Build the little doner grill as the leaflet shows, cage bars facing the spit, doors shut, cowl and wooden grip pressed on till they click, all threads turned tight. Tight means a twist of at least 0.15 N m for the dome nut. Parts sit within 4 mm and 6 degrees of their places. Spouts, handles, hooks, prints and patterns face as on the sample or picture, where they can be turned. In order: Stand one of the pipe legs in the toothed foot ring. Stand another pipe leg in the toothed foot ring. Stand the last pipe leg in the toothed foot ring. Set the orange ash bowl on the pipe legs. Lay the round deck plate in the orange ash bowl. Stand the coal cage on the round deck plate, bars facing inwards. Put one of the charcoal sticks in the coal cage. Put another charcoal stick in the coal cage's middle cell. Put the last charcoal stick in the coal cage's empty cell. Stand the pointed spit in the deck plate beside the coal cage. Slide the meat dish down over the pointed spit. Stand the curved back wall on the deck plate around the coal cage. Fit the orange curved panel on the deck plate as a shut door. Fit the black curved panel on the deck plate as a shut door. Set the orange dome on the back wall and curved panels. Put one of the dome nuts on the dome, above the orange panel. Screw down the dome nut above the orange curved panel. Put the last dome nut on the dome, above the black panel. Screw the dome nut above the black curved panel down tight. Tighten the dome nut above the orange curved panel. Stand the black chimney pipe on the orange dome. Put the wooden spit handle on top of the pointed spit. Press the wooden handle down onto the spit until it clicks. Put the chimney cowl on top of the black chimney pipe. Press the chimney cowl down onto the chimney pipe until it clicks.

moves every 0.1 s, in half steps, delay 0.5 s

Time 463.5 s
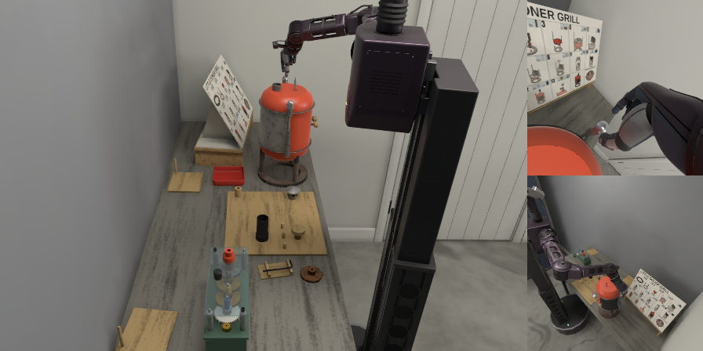C532 R524645682499600500481500598023t512515604i513564605m506536562r492534556l482533550e591587632

R491476489503462500500
R490478487501462499500
R489480486500462500500
R489482486500462500500e506508497
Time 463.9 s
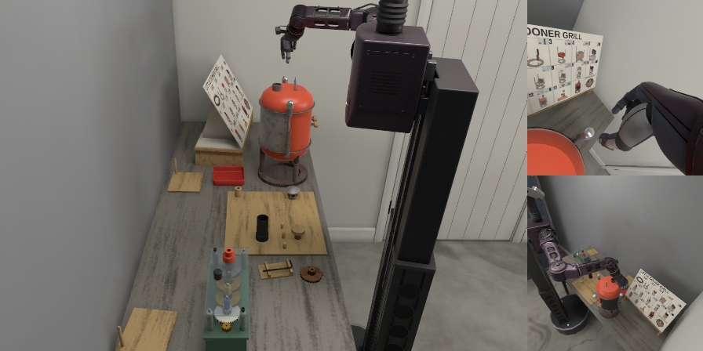C532 R524633681500600500470500595023t512515604i513564605m506536562r492534556l482533550e594587632

R489482486501462501500
R489482486501462501500
R489484486501464499500
R490488487501468499500
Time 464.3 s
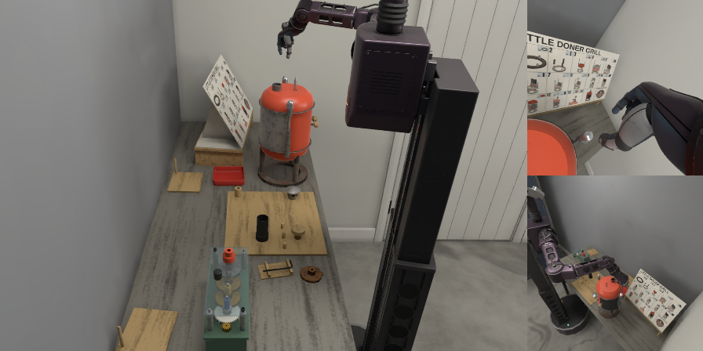C532 R522629679500600501446499584023t512515604i513564605m506536562r492534556l482533550e597587631

R491490492500476500500
R496494493501486501500
R497496494
R499498496500498500500
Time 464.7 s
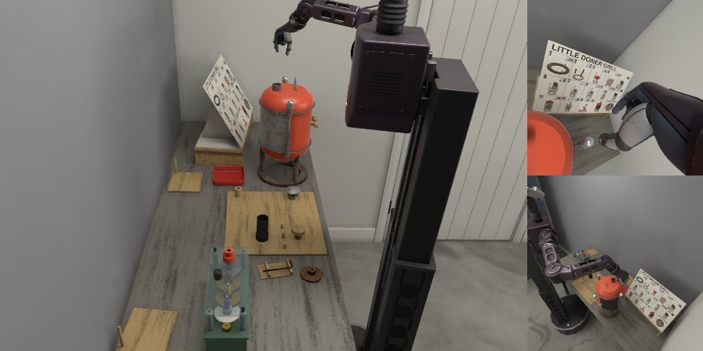C532 R520625677499600502426498567023t512515604i513564605m506536562r492534556l482533550e598588631

hold
hold
hold
hold
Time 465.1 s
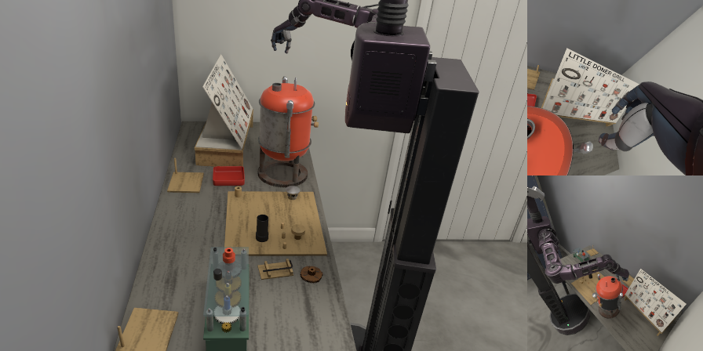C532 R519624676499600502417498555023t512515604i513564605m506536562r492534556l482533550e598588631

Re499510499
hold
Re496516499
hold
hold
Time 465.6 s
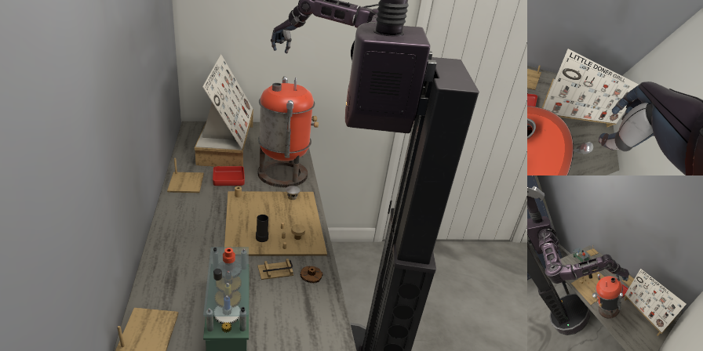C532 R519624676499600502417498555023t512515604i513564605m506536562r492534556l482533550e598588631

hold
hold
hold
B493504507
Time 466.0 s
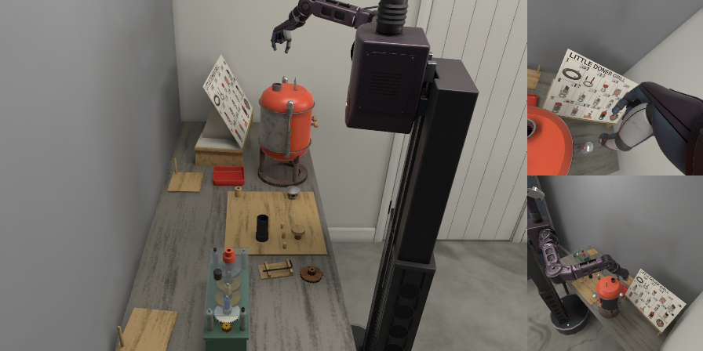C532 R519624676499600502417498555023t512515604i513564605m506536562r492534556l482533550e597590631

B481510518
B467517532
B456522541
B448526548
B445528551
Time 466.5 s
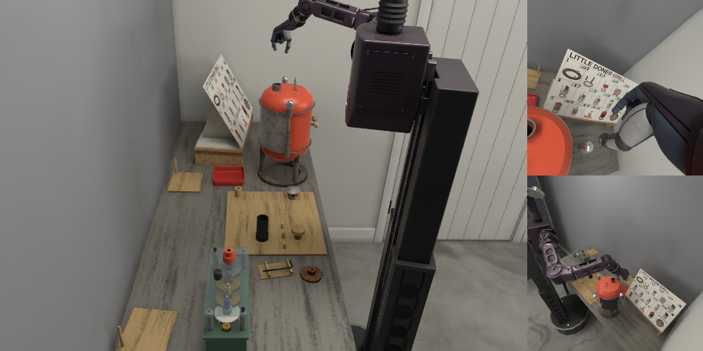C532 R519624676499600502417498555023t512515604i513564605m506536562r492534556l482533550e597591631

B447527550
B454523543
B463518534
B476512523
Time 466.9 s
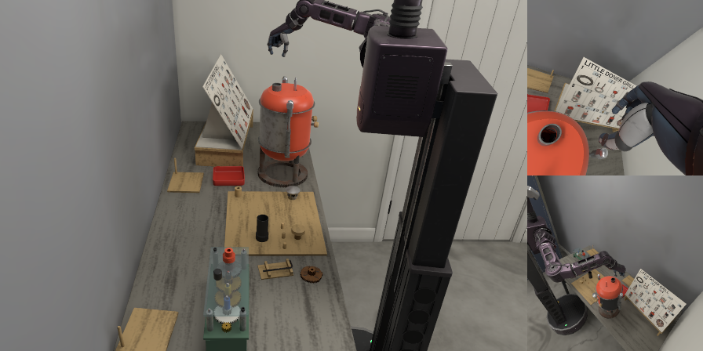C532 R516624662499600502413498548023t512515604i513564605m506536562r492534556l482533550e599591623

hold
hold
hold
hold
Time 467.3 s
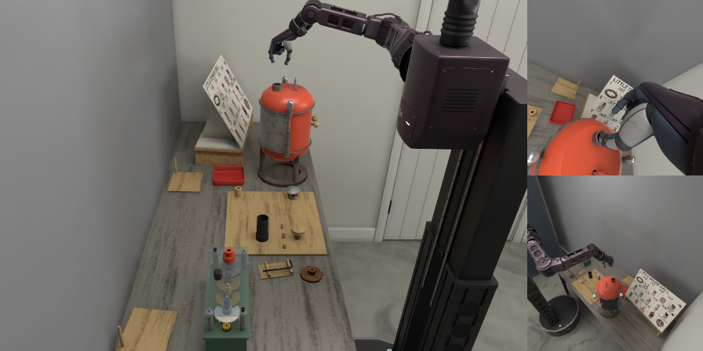C532 R517623635498600502407498536023t512515604i513564605m506536562r492534556l482533550e602591609

hold
hold
hold
hold
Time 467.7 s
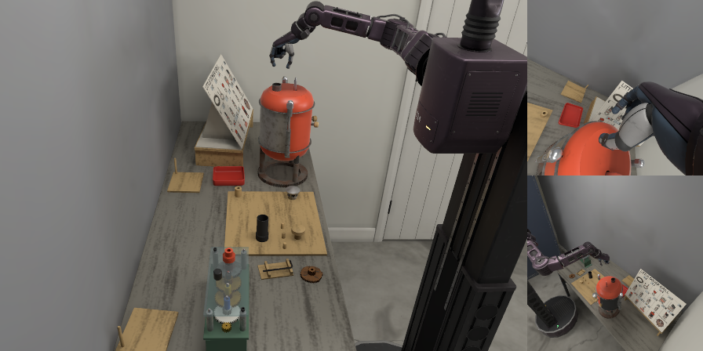C532 R517624629498600502405498532023t512515604i513564605m506536562r492534556l482533550e603590606

hold
hold
hold
R507488496500494500500
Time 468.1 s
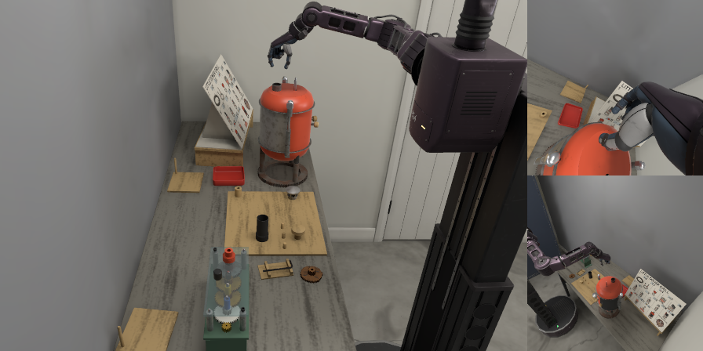C532 R517624629498600502405498532023t512515604i513564605m506536562r492534556l482533550e604591606

R517480494499488501500
R542480489497480503500
R569490484497478503500
R593506480499478501500
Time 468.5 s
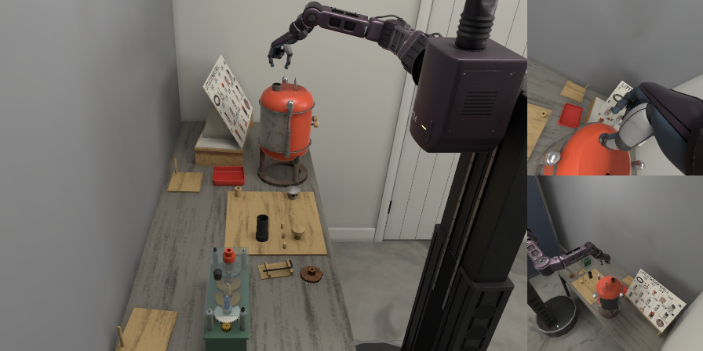C532 R516624629498600501405498532023t512515604i513564605m506536562r492534556l482533550e604591606

R600522476497482500500e590528480
R596538474497486500500e596516474
R583550473499488499500
R554560474499492499500
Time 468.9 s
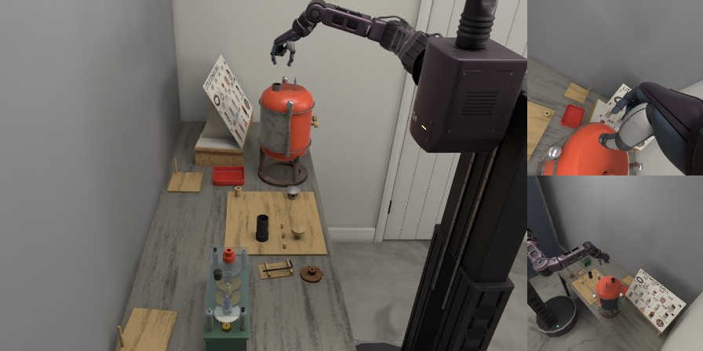C532 R520621628497600500403497525023t512515604i513564605m506536562r492534556l482533550e607592606

R514562477499494499500
R467560485
R434554490500496497500e446498520
R417544496e431492524
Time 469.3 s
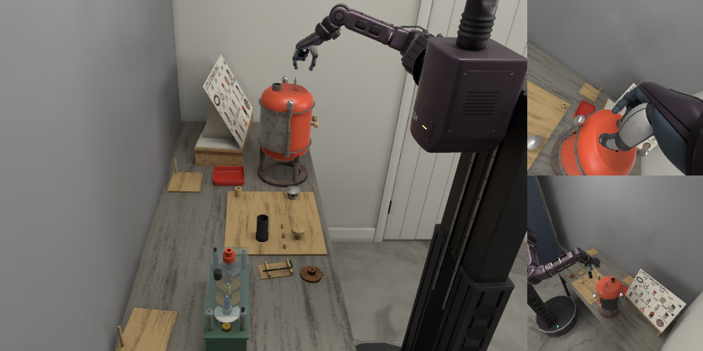C532 R539625625496600499401496512023t512515604i513564605m506536562r492534556l482533550e624598602

R419536496503498497500e427484523
R441528497506498497500
R463520497504498496500
R483510497501498499500
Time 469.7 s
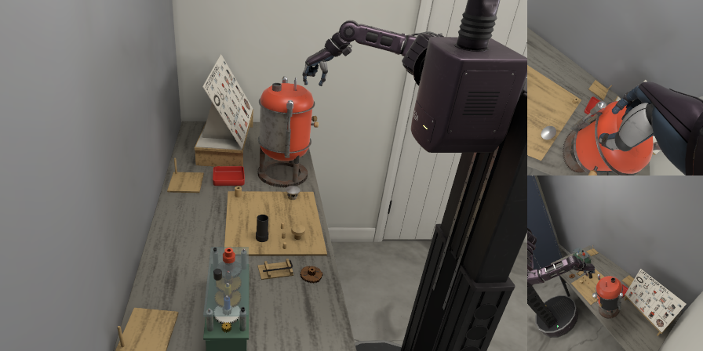C532 R544637620497600498400497507023t512515604i513564605m506536562r492534556l482533550e631601599

hold
R500500497
hold
hold
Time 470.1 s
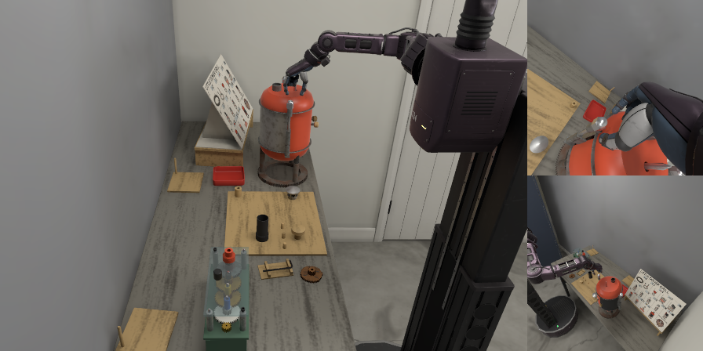C532 R529645620499600499400499505023t512515604i513564605m506536562r492534556l482533550e617598604

R500502497500494500500t500504500i500496500
R500504497500486500500t501515497i501485497m500500498r500500498l500500499
R500506497500476500500t500506499i500493499m499500500r500500499l500500499
R500508497500468500500t500498500i499503500l500500501
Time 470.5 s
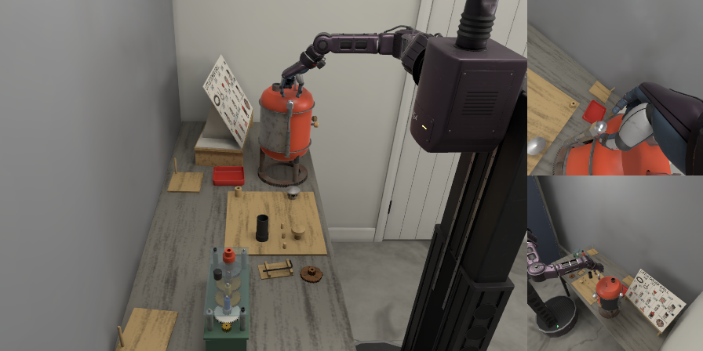C532 R527647620500600500400500504023t512515604i513564605m506536562r492534556l482533550e614597604

R500512497500462500500r500500501l500500501
R499514499500460500500t500495501m500500501
R499514499501460501500
R500514497503460500500
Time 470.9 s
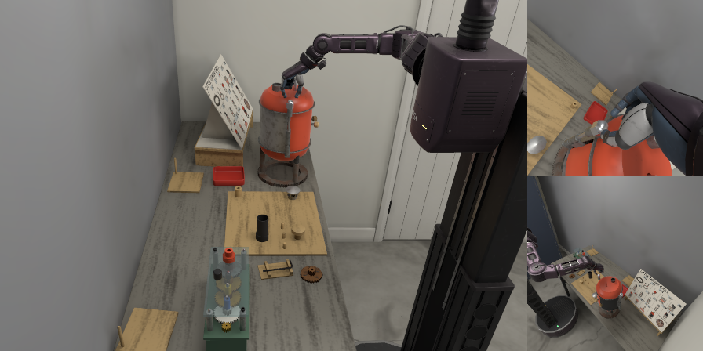C532 R527648620500600500400500498010t513523603i513554604m506536561r492534555l482533549e614597604

R501512496501464499500
R500512497500468500500e465478504
R501518499500478500500e467476504
R500522497500488500500e476480501
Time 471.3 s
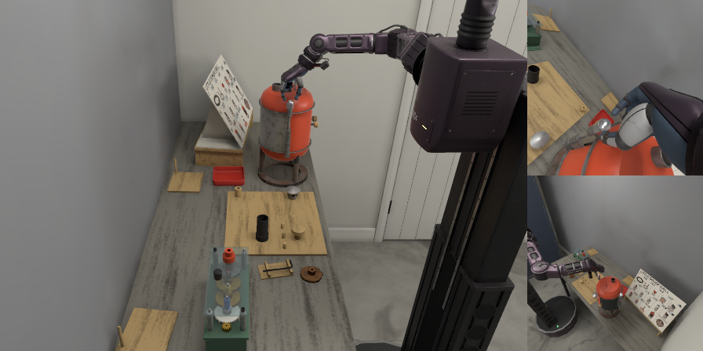C532 R527650621500600500404500472018t513518604i513560605m505536562r492534555l482533550e610597605

R500516497
R500506497500498500500
hold
hold
